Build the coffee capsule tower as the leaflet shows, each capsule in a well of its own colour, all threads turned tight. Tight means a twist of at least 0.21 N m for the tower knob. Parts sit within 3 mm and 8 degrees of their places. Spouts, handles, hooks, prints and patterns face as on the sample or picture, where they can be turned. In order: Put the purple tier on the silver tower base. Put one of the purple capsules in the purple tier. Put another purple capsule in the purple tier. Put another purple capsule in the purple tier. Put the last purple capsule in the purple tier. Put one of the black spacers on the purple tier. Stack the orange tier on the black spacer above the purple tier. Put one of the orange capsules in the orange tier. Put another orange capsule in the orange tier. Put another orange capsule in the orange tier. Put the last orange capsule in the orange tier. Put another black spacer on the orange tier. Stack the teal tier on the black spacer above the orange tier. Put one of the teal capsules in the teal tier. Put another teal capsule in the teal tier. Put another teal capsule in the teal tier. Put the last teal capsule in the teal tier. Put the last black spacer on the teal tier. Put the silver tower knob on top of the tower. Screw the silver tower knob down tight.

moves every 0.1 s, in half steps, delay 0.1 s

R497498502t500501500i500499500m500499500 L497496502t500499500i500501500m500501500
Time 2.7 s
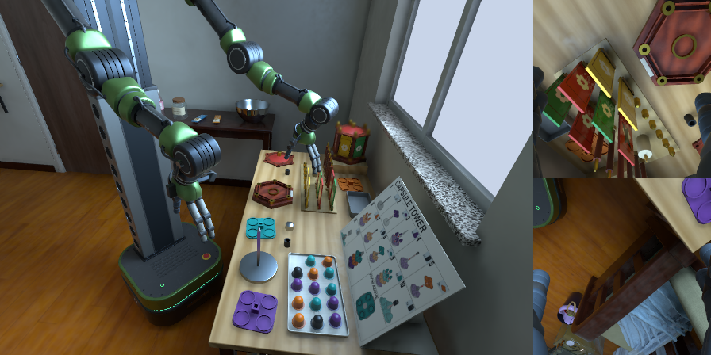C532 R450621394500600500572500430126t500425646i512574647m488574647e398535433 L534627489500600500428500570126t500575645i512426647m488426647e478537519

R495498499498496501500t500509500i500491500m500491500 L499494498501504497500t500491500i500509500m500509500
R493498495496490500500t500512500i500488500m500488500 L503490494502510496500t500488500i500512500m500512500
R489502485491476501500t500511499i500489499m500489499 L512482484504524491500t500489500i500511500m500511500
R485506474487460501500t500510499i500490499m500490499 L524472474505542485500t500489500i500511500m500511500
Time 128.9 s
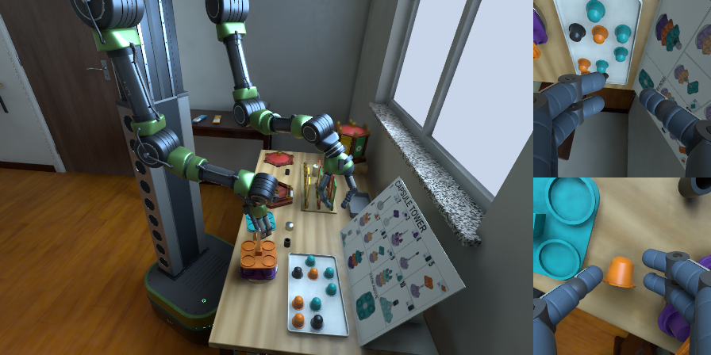C532 R496669438513599503551496414034t500474645i512525646m488526646e416591444 L553625422496587450600500492030t500524646i512477646m488477647e482587517

R499530503i500501500m500501500
R499518503
Rt500498501m500501500
R496502501
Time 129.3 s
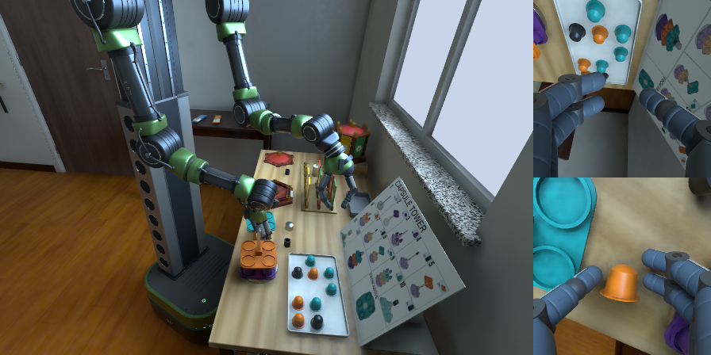C532 R496674438513599503551496414035t500474645i512525646m488526646e418591444 L553625422496587450600500492030t500524646i512477646m488477647e482587517

hold
hold
hold
Rt500505500i500496500m500496500
Rm500495500
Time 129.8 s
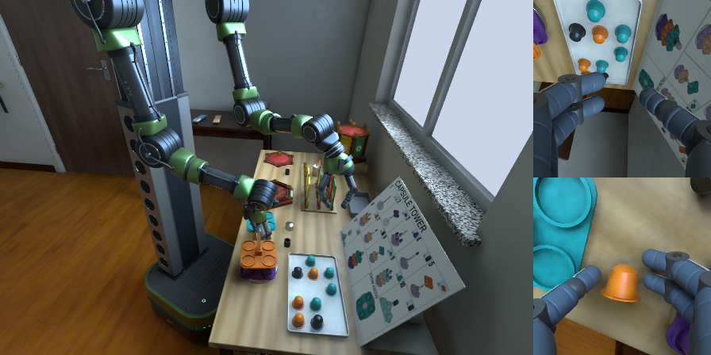C532 R495674438513599503551496414036t500473646i512525646m488526646e418591444 L553625422496587450600500492030t500524646i512477646m488477647e482587517

Rt500506500i500496500m500495500
Rt500506500i500496500m500495500
Rt500506500i500496500m500495500
Rt500506500i500496500m500495500
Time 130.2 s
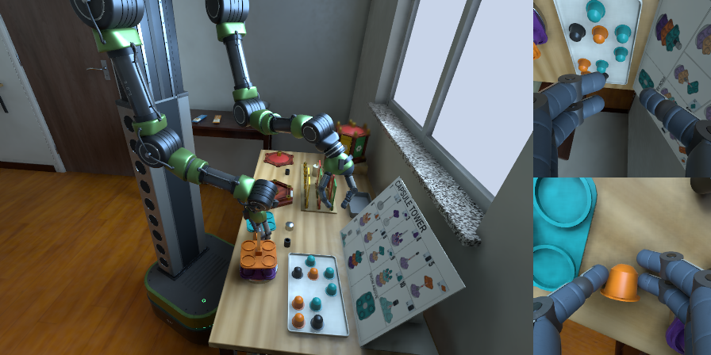C532 R495674438513599503551496414023t500480646i512520646m488520647e418591444 L553625422496587450600500492030t500524646i512477646m488477647e482587517

Rt500500499i500496500m500500499
Rt500499499i500496500m500500499
Ri500496500
Ri500496500
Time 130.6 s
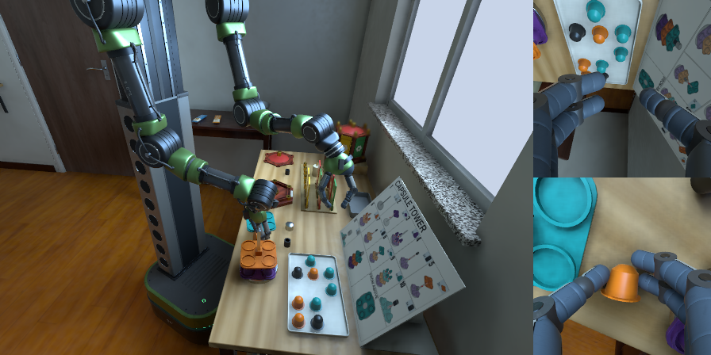C532 R495674438513599503551496414021t500480645i512516646m488521646e418591444 L553625422496587450600500492030t500524646i512477646m488477647e482587517

Ri500496500
Ri500496500
Ri500495500
Ri500495500
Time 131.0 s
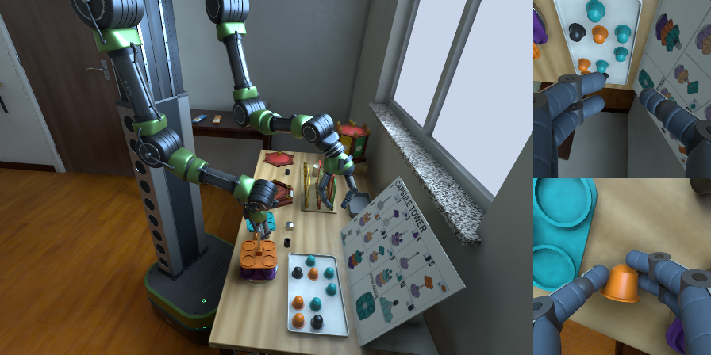C532 R495674438513599503551496414019t500480645i512511646m488521646e418591444 L553625422496587450600500492030t500524646i512477646m488477647e482587517

Ri500495500m500501500
Ri500495500
Rt500503499i500499499m500498500
Ri500499499
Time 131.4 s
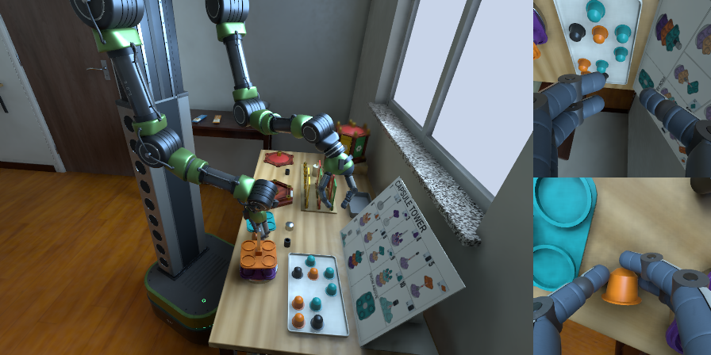C532 R495674438513599503551496414016t500480645i512506647m488521646e418591444 L553625422496587450600500492030t500524646i512477646m488477647e482587517

Rt500503499m500497499
hold
Rt500502500
R500492500
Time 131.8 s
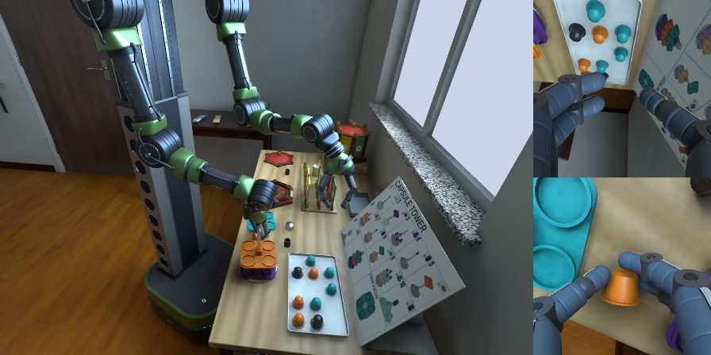C532 R495674438513599503551496414014t500482645i512506646m488520646e418591444 L553625422496587450600500492030t500524646i512477646m488477647e482587517

R500486500
R498476501m500497500
R498470501
R499470503
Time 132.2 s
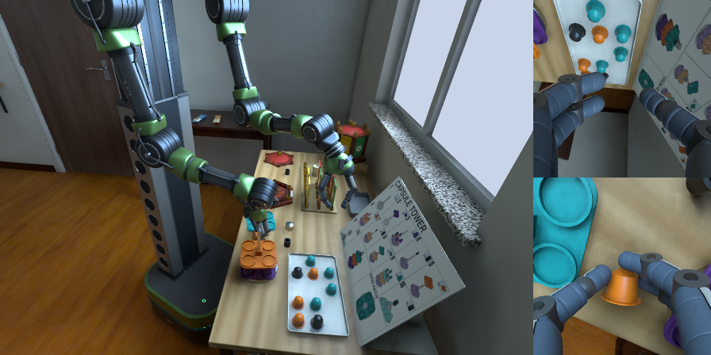C532 R495672438513599503551496414014t500482645i512506646m488520646e417591444 L553625422496587450600500492030t500524646i512477646m488477647e482587517

R499474503
hold
hold
R500496500
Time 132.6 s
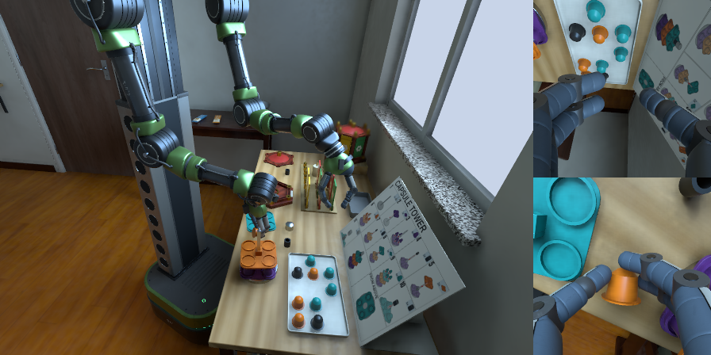C532 R495668438513599503551496414014t500482645i512506646m488520647e416591444 L553625422496587450600500492030t500524646i512477646m488477647e482587517

hold
Rt500503499i500499500m500496499
hold
R496492499499502498500
R495480497501504496500
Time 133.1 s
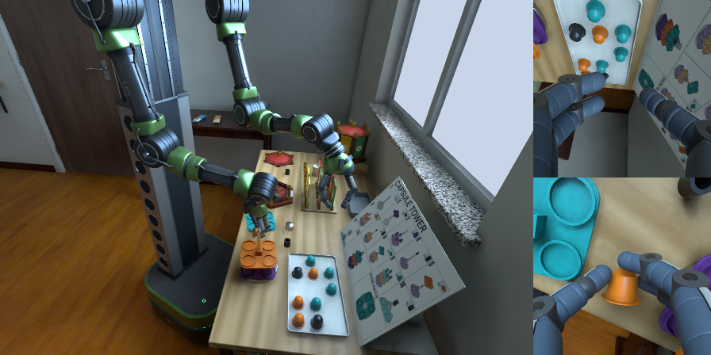C532 R496668438513599503551496414013t500482645i512505646m488520647e416591444 L553625422496587450600500492030t500524646i512477646m488477647e482587517

R486460490503508491500
R474440479506514481500
R461428464510520472500t500503499
R450426451510524465500i500499499
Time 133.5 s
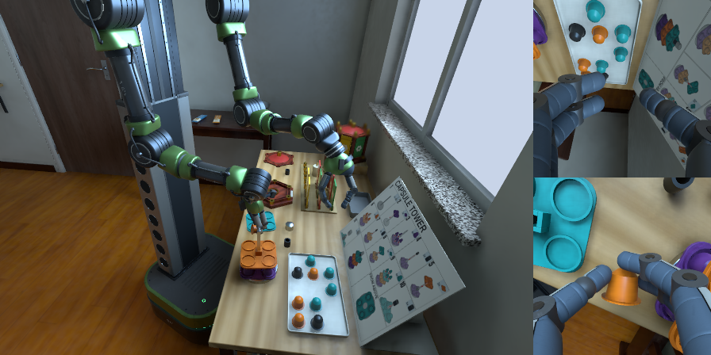C532 R493661436520598504546495411013t500482645i512505646m488520647e411592446 L553625422496587450600500492030t500524646i512477646m488477647e482587517

R443434437510526461500t500504499m500495498
R441446424508526460500
R446460413507526458500i500499500
R455474403505526456500
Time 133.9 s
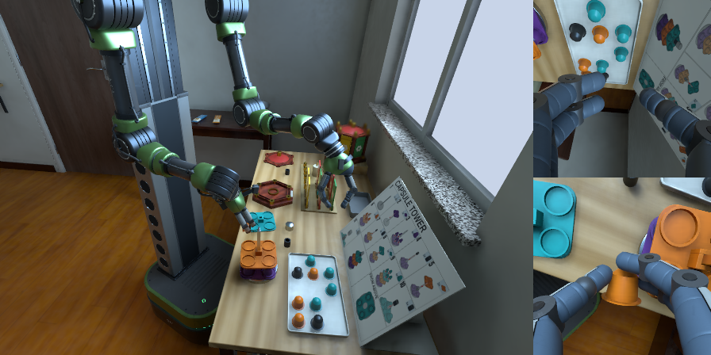C532 R485650425542591506531492405012t500483645i512504645m488520646e397592452 L553624422496587450600500492030t500524646i512477646m488477647e482587517

R468486395503526457500
R479496391501528458500
R487502391497528459500
R495506396494530458500
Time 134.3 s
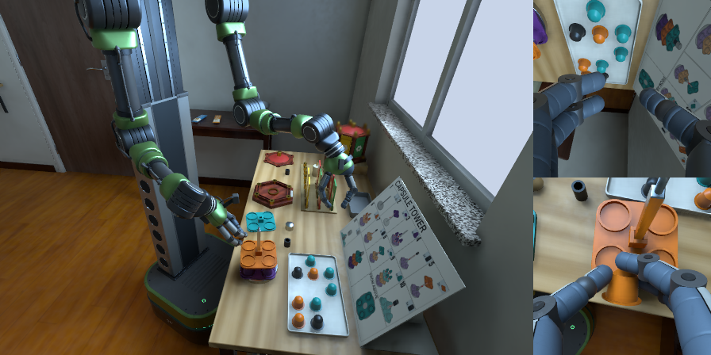C532 R481648408563578500514489402012t500483645i512503645m488520646e395591458 L553625422496587450600500492030t500524646i512477646m488477647e482587517

R500510403493530458500
R502514411491530459500
R501522413489530461500
R501530413488530462500
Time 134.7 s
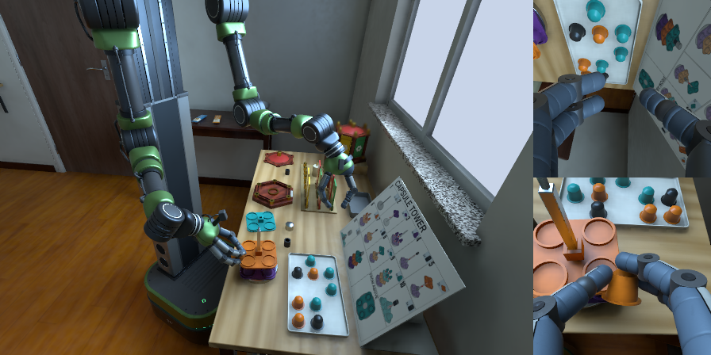C532 R481650391579560486494484401011t500483645i512503645m488520646e398592457 L553625422496587450600500492030t500524646i512477646m488477647e482587517

R499542414486530463500
R497550415484532463500
R500552424482532464500
R508550441480532465500
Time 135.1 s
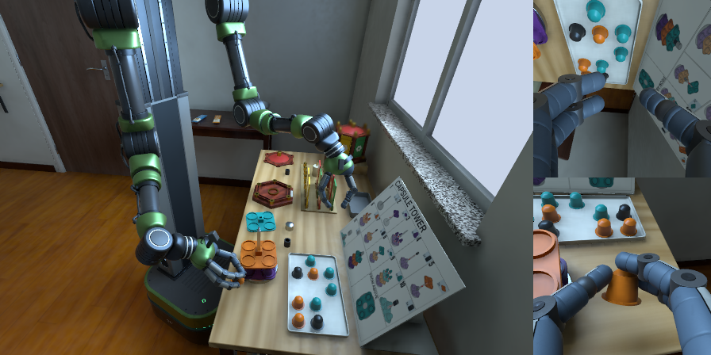C532 R482656376586540468474480405011t500483645i512503645m488520646e401592452 L553625422496587450600500492030t500524646i512477646m488477647e482587517

R515544463479532469500
R523538486479532473500
R524532503480528479500
R518530511487520485500
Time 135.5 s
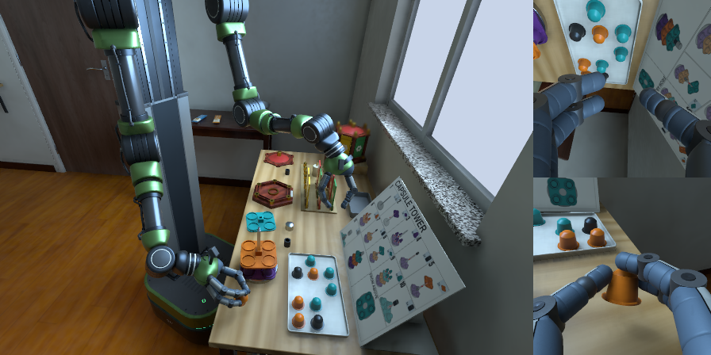C532 R485663370584520449454476414011t500483645i512503645m488520646e404592445 L553625422496587450600500492030t500524646i512477646m488477647e482587517

R511522509491512490500
hold
R501504504
hold
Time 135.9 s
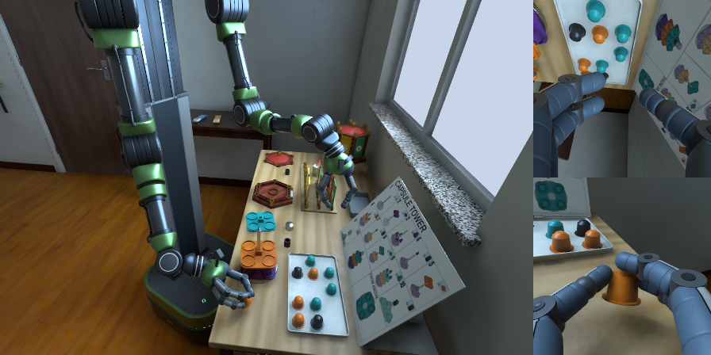C532 R487666371581512443447475419011t500483645i512503645m488520646e406592442 L553625422496587450600500492030t500524646i512477646m488477647e482587517

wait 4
R499498503
hold
hold
R499504503
R499512503
R501520502
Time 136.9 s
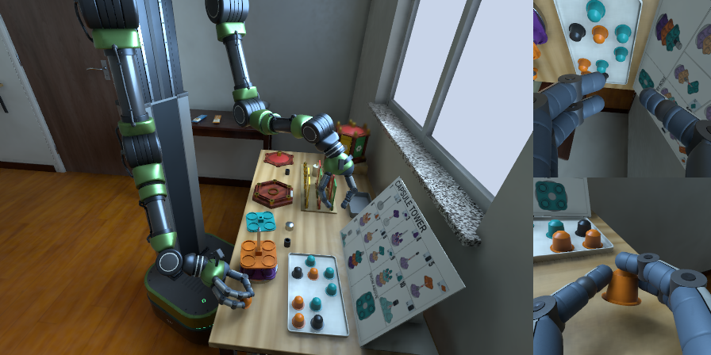C532 R487666371581512443447475419011t500483645i512503645m488520646e406592442 L553625422496587450600500492030t500524646i512477646m488477647e482587517

R501524502
R501522502
R499518503
hold
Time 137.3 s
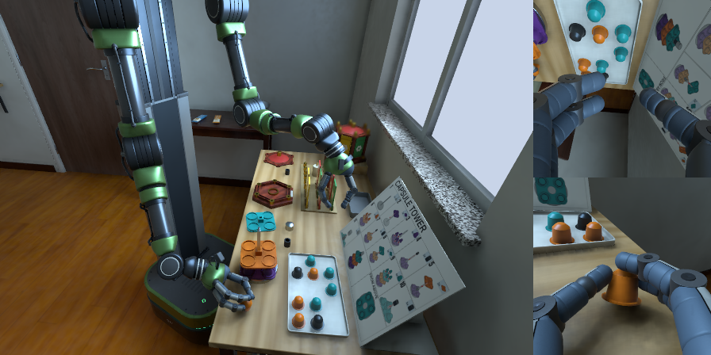C532 R487670371581512443447475419011t500483645i512503645m488520646e408592437 L553625422496587450600500492030t500524646i512477646m488477647e482587517

hold
hold
hold
Rt500503499m500496499
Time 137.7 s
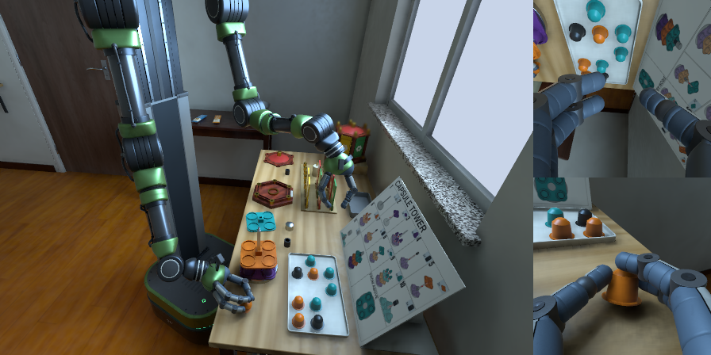C532 R487671371581512443447475419011t500483645i512503645m488520646e409591436 L553625422496587450600500492030t500524646i512477646m488477647e482587517

Rt500501500m500499500
Rt500499500i500501500m500501500
Rt500498500i500503500m500502500
Rt500496500i500504500m500503500
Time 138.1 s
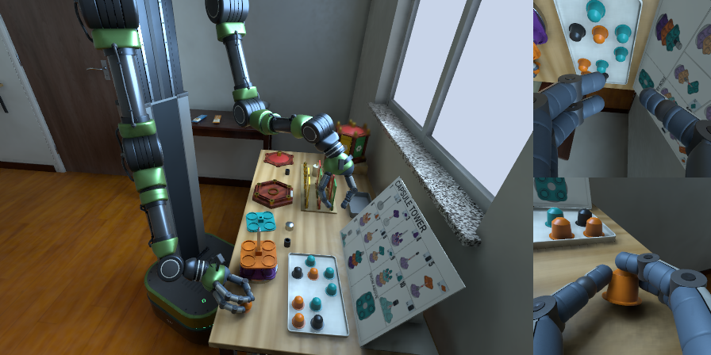C532 R487672371581512443447475419012t500483645i512503645m488521647e409591436 L553625422496587450600500492030t500524646i512477646m488477647e482587517

Rt500495500i500505500m500504500
Rt500488500i500521501m500511500
Ri500522502
Ri500518501m500505500
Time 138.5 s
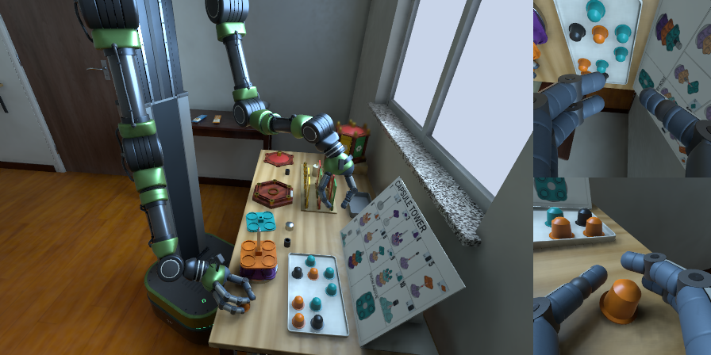C532 R487672371581512443447475419026t500476645i512511645m488526647e409591436 L553625422496587450600500492030t500524646i512477646m488477647e482587517

Ri500510501m500499500
Rm500498500
R493492504i500502500
R485482511
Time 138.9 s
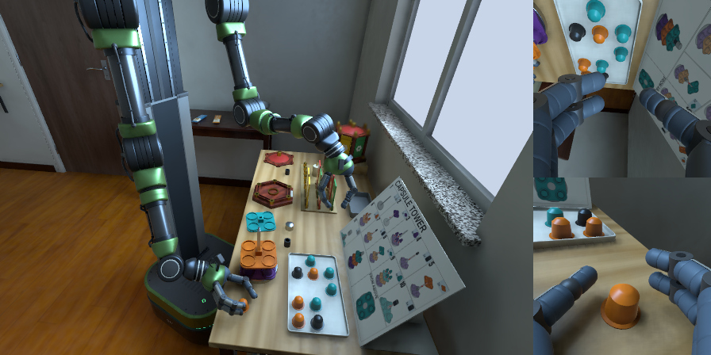C532 R487672371581512443447475419044t500469645i512529647m488531647e409591436 L553625422496587450600500492030t500524646i512477646m488477647e482587517

R477472518
R471466522
R471464522
R475470519
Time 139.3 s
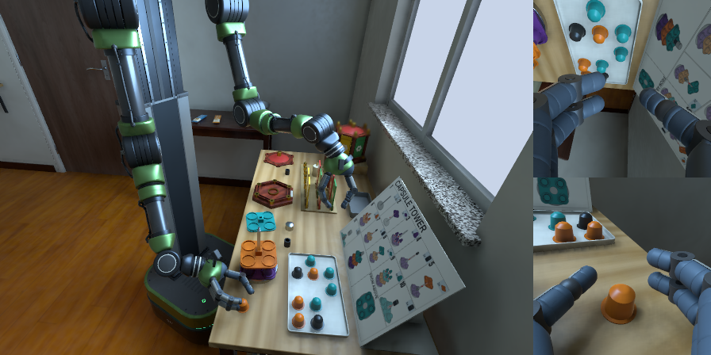C532 R484668373581513443447475419044t500469645i512530647m488530647e405592443 L553625422496587450600500492030t500524646i512477646m488477647e482587517

R483480514
hold
hold
hold
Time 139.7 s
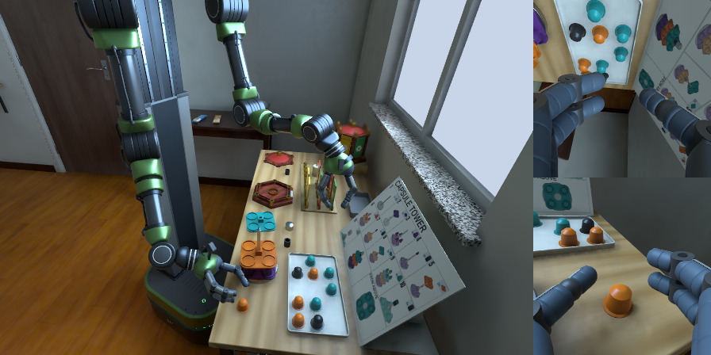C532 R481665375581513443447475419044t500469645i512530647m488530647e402592450 L553625422496587450600500492030t500524646i512477646m488477647e482587517

hold
R497498503501498504500t500504501i500495500m500495500
R497498503502492506500
R494498506504484511500t500504500i500495500m500495500
R490498509506476517500i500499500m500498500
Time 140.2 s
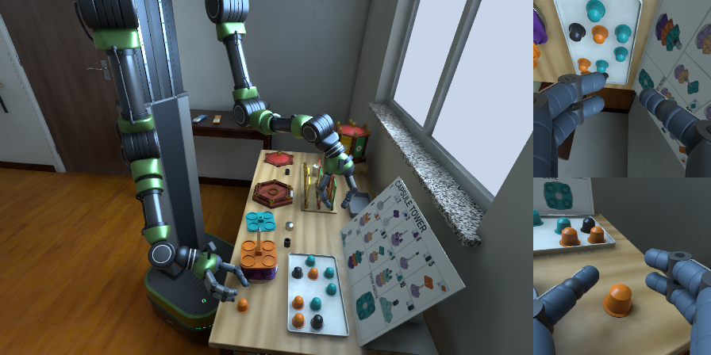C532 R480664376581514444448474418038t500472646i512527647m488527647e402592450 L553625422496587450600500492030t500524646i512477646m488477647e482587517

R489498510508468525500t500506498i500496499m500496499
R487500513507464529500t500502500i500499500m500499500
R487500513506462532500t500504499i500496499m500496499
R485500513502462533500t500498501i500501500m500501500
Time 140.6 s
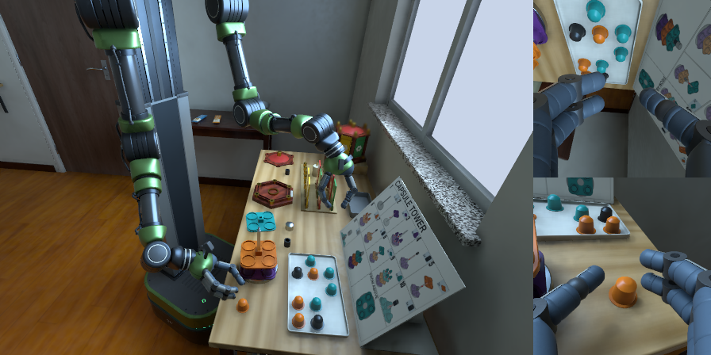C532 R479665377587526458465472410030t500476645i512523646m488524646e402592450 L553625422496587450600500492030t500524646i512477646m488477647e482587517

R487500513500460532500t500499500i500500501m500500501
R488500514500460532500t500499501i500501501m500501501
R492498515497460530500
R494498515495462531500
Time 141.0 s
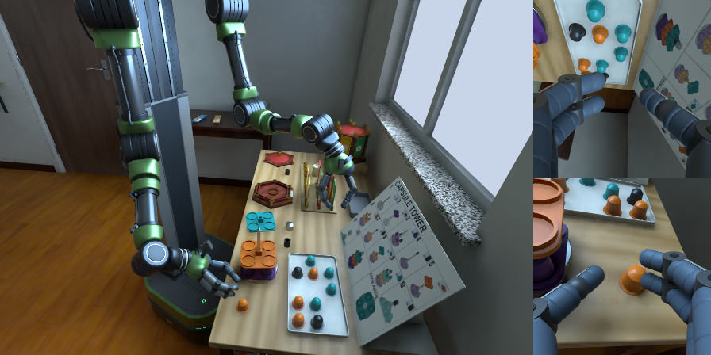C532 R477665380588542478491469405031t500476645i512523647m488524647e403592446 L553625422496587450600500492030t500524646i512477646m488477647e482587517

R497498516491462530500
R499498515491462530500
R503496516488460529500
R505496515488460529500
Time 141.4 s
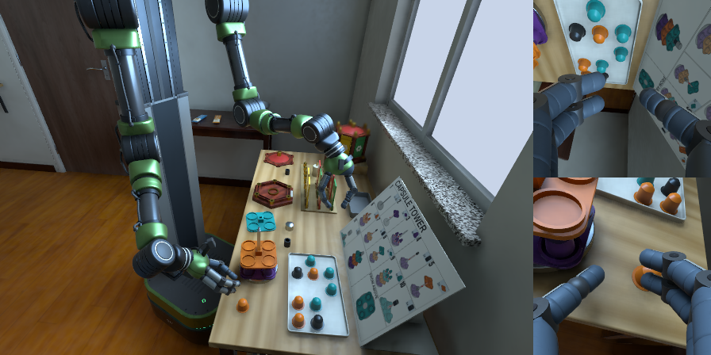C532 R476666383583556495517466407031t500476646i512523647m488524647e405592443 L553625422496587450600500492030t500524646i512477646m488477647e482587517

R507496515486460528500
R510496511485460526500
R513498508483460525500
R516498505482458523500
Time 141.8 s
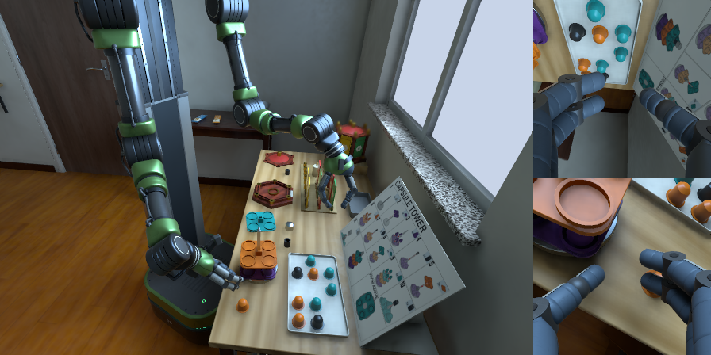C532 R477666385572569508543465417031t500476646i512523647m488524647e408592439 L553625422496587450600500492030t500524646i512477646m488477647e482587517

R519500500483458520500
R520500496483456518500
R518502492483456518500
R518502490483456518500
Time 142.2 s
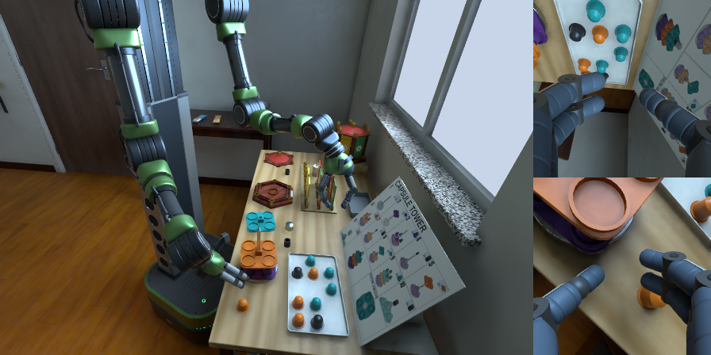C532 R480666385560578517565464433031t500476646i512523647m488524647e412591434 L553625422496587450600500492030t500524646i512477646m488477647e482587517

R517502488485456518500
R517500486485456518500
R514500485485456518500
R511498484483456518500
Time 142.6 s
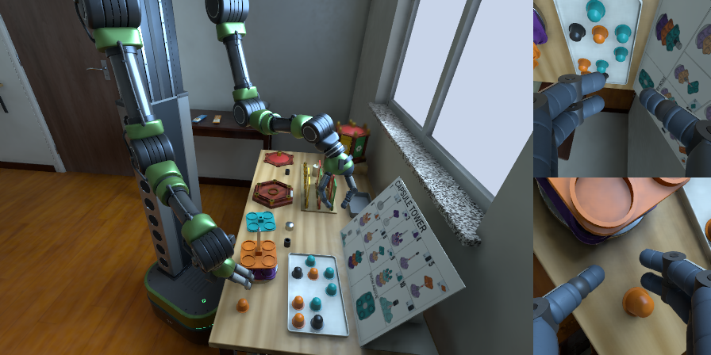C532 R483667383547585523583466456031t500476646i512523647m488524647e419589428 L553625422496587450600500492030t500524646i512477646m488477647e482587517

R507496483483456518500
R505494482483456518500
R503490482482456516500
R503486482482458516500
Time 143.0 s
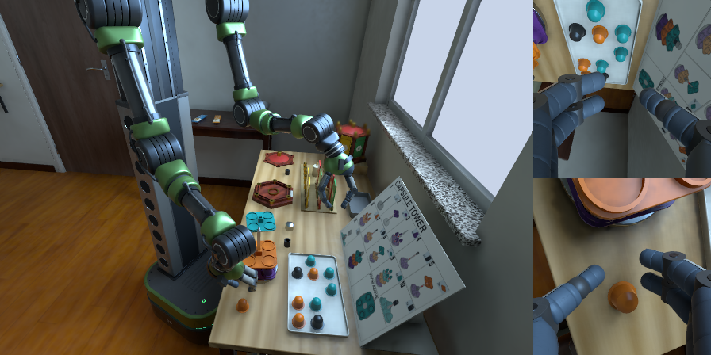C532 R484667380532592525594472481031t500476646i512523647m488524647e426586424 L553625422496587450600500492030t500524646i512477646m488477647e482587517

R501482483480458517500
R499480484480458517500
R499478484478458516500
R499478484478458516500
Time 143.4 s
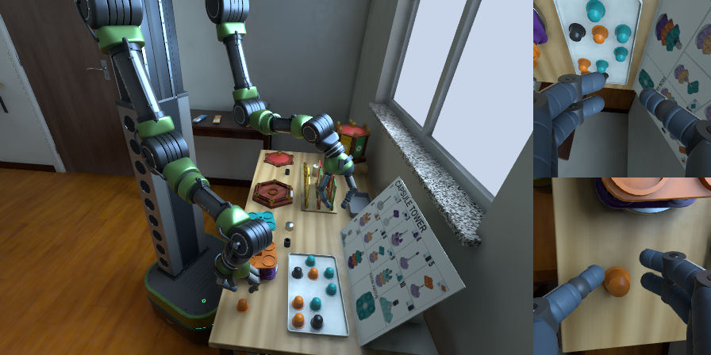C532 R484665377517596521598481507031t500476646i512523647m488524647e430585423 L553625422496587450600500492030t500524646i512477646m488477647e482587517

R499478485477458514500
R501480483477458512500
R501486485476458510500
R501494485478462509500
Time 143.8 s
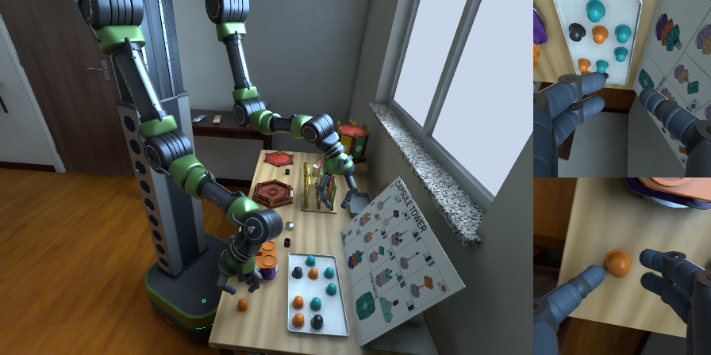C532 R484662374505599511594491532031t500476646i512523647m488524647e431585426 L553625422496587450600500492030t500524646i512477646m488477647e482587517

R499504490483472506500
R500512494489482504500
R499512498494490502500
hold
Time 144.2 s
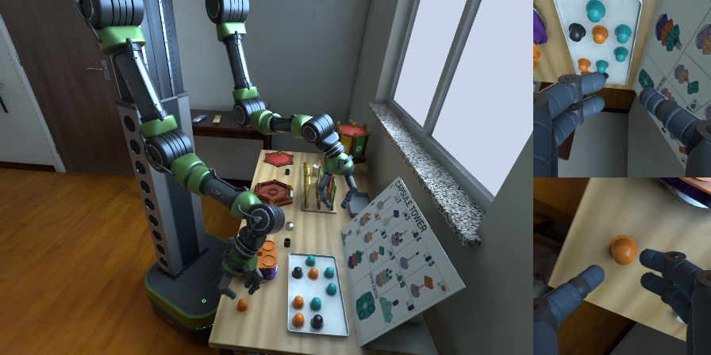C532 R484662371500600501587499549031t500476646i512523647m488524647e430586429 L553625422496587450600500492030t500524646i512477646m488477647e482587517

hold
hold
hold
R499510503
R499522503499500498500
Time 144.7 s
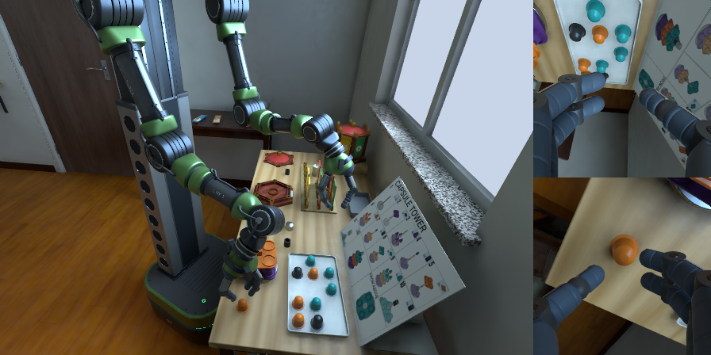C532 R484663371500600500586500551031t500476646i512523647m488524647e430586429 L553625422496587450600500492030t500524646i512477646m488477647e482587517

R499536503
R499546503
R499544503
R497536503
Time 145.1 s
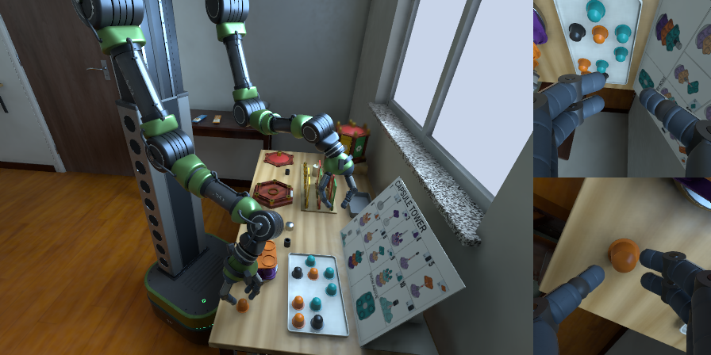C532 R484668371500600500586500551031t500476646i512523647m488524647e432585428 L553625422496587450600500492030t500524646i512477646m488477647e482587517

R499520503
hold
hold
hold
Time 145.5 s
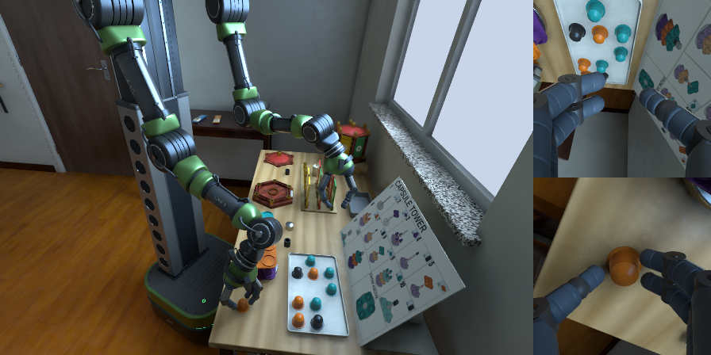C532 R484673371500600500586500551031t500476646i512523647m488524647e433585427 L553625422496587450600500492030t500524646i512477646m488477647e482587517

Rt500505500i500495500m500495500
Ri500494500m500494500
Rt500505500i500494500m500494500
Rt500505500i500494500m500494500
Rt500505500i500494500m500494500
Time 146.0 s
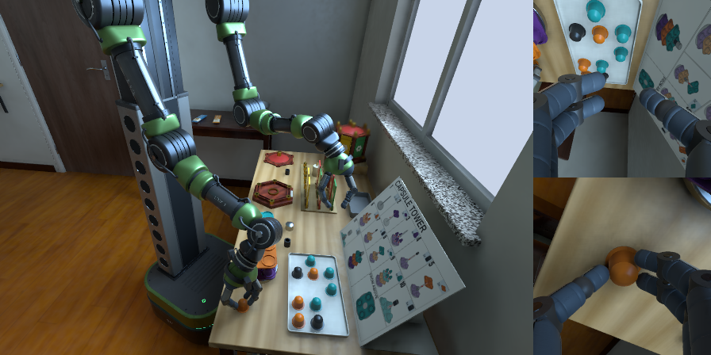C532 R484673371500600500586500551021t500480646i512518647m488519647e433585427 L553625422496587450600500492030t500524646i512477646m488477647e482587517

Rt500500499i500494500m500499500
Rt500504498i500498498m500496498
Rt500507497i500497498m500494497
R498498501t500507498i500498498m500496498
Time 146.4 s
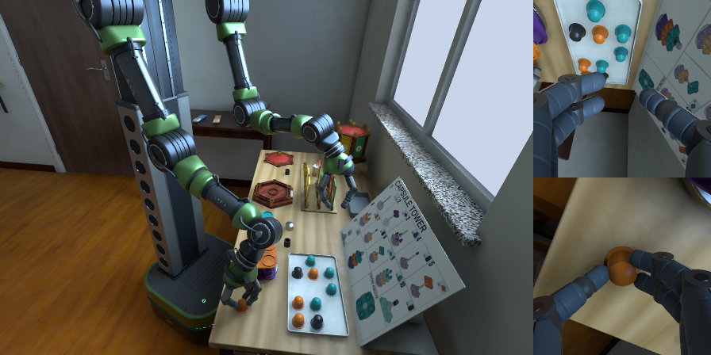C532 R484673372500600500586500551018t500481646i512515647m488517647e433585427 L553625422496587450600500492030t500524646i512477646m488477647e482587517

R498488501
R499472503500498500500t500505499m500495499
R508450510500492500500
R518432522500484500500
